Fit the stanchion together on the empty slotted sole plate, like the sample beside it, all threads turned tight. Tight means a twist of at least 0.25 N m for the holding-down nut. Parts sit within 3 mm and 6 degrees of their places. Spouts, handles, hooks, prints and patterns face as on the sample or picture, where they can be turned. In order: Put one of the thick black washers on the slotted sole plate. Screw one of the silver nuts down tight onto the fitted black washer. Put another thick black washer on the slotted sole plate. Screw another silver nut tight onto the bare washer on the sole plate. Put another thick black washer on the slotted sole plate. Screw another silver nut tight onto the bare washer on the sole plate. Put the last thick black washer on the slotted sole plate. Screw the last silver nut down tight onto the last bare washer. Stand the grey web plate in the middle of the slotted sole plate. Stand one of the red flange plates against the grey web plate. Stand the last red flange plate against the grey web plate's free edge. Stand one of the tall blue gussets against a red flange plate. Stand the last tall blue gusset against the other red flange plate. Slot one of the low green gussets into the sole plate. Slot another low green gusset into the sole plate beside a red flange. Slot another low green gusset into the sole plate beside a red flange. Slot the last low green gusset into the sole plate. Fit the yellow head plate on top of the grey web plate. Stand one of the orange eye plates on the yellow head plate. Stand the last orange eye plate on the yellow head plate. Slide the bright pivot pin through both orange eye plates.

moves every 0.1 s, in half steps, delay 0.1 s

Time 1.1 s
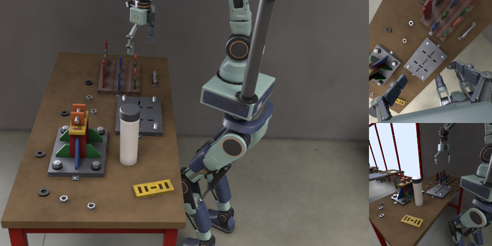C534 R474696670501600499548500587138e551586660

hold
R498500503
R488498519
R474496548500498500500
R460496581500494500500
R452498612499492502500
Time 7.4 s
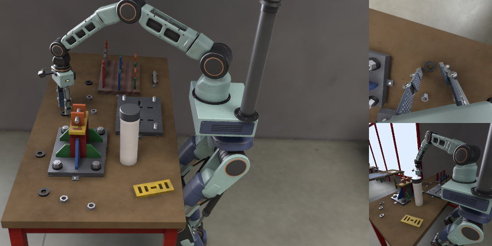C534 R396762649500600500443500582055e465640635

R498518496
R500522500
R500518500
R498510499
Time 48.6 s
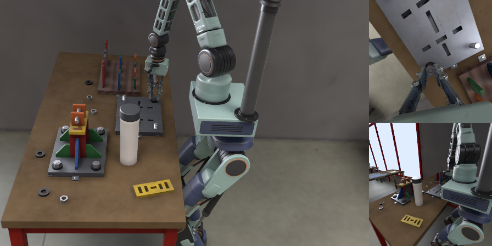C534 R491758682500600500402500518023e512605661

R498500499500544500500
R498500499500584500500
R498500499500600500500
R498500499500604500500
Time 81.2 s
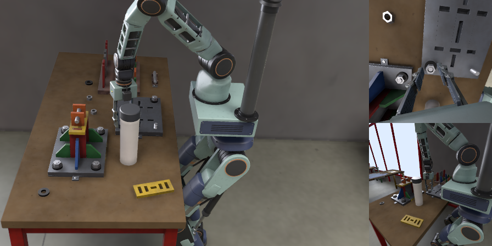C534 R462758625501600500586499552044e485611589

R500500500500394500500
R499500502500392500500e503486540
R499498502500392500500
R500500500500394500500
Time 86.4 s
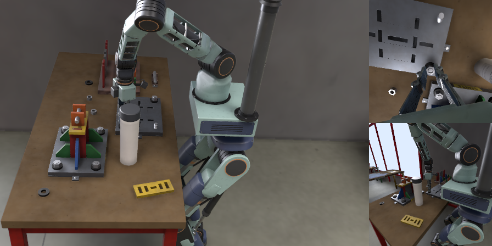C534 R462758626500600500540500409023e485621574

R500500493500540500500
hold
hold
R500500493500498500521
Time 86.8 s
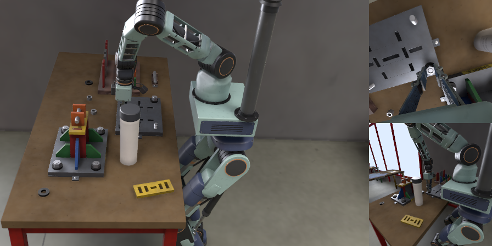C534 R462758626500600500503500400023e485622572

hold
hold
hold
R502500501
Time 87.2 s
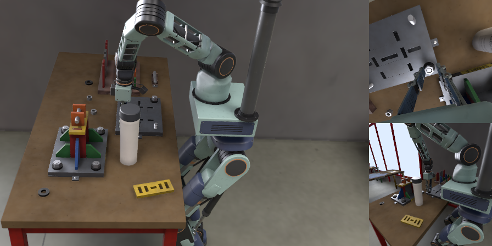C534 R462758625500600500503500400043e485622571

hold
R500500500498492499500
R500500500500456500500e498498506
R500500500500416500500
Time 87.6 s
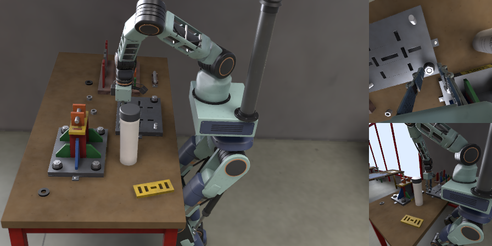C534 R462758625500600500506500400044e485622572

R502500501500396500500
R501500503500392500500e500482526
R500500500500392500500
R500500500500392500500
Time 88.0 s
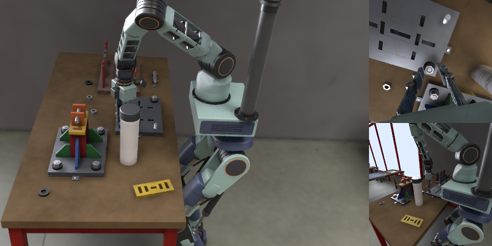C534 R462758625500600500569500427044e485619576

R499498502500394500500
R499500502500392500500e502482530
R500500500500394500500
R500500500500394500500
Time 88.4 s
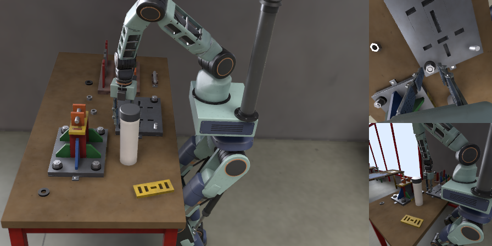C534 R462758625501600500600499500044e485614583

R500500500500394500500e502482534
R500500500500392500500
R500500500500392500500
R500500500500394500500
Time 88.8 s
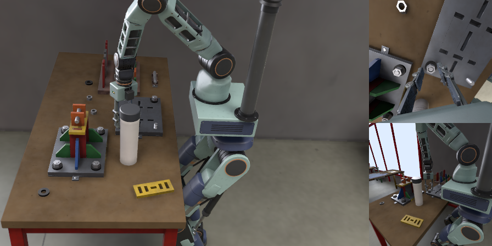C534 R462758625501600500569499572044e486610591

R500500500500392500500
R500498500500392500500e503488535
R502500501500392500500
R500500500500394500500
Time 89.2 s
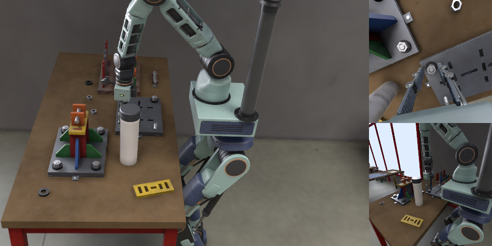C534 R462758625500600500496500600044e487607600

R499500502500392500500
R500500500501392498500
R500500500500394500500
R500500500500394500500
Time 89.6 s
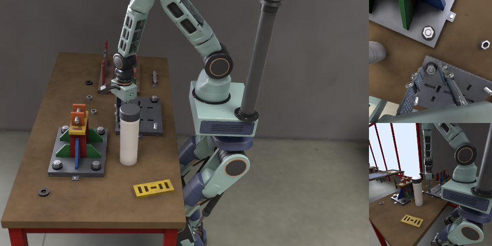C534 R462758625501600500425500567044e487605608

R501500503500394500500
R500500500500392500500e505498525
R500500500500392500500
R500500500500400500500
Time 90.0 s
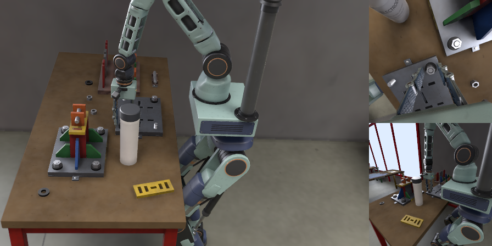C534 R462758625500600500400500492044e488604615

R500500500500438500500
R500500500500478500500
hold
R500500500500502500469
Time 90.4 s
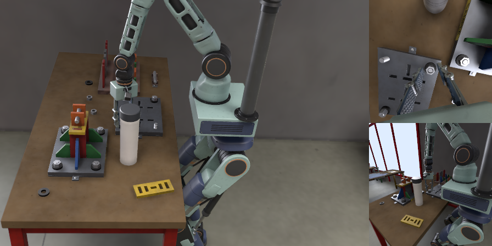C534 R462758625500600500415500447044e489604619

hold
hold
hold
hold
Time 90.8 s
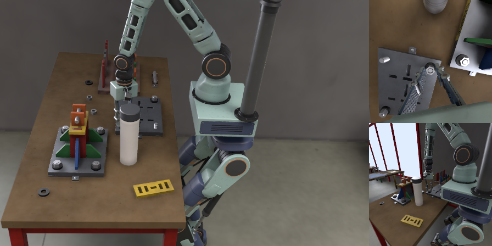C534 R462758625500600500415500447024e489604619

hold
hold
hold
R498498499500506500500
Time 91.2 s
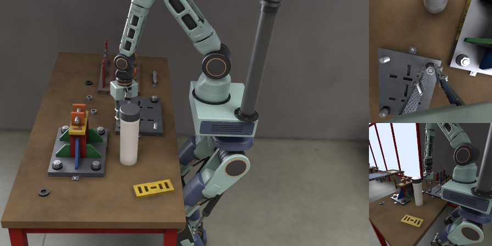C534 R462758625500600500415500447023e489604619

R498500499500544500500
R498500499500586500500
R498500499500604500500
R500500500500608500500
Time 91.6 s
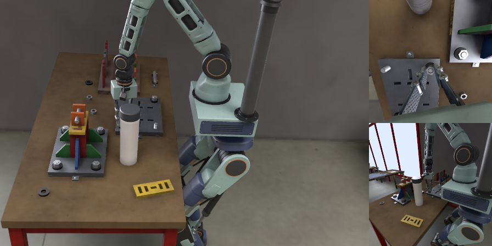C534 R462758625501600500403501476023e488604617

R500500500500608500500
R501500498500606500500e494504461
R501500498500608500500
R501500498500608500500
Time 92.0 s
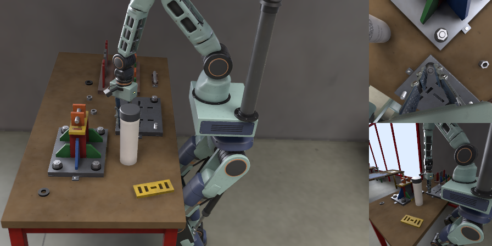C534 R462758625501600500416500554023e487605610

R504500498500608500500
R504500498500606500500e497510456
R504500498500606500500
R503500495500606500500
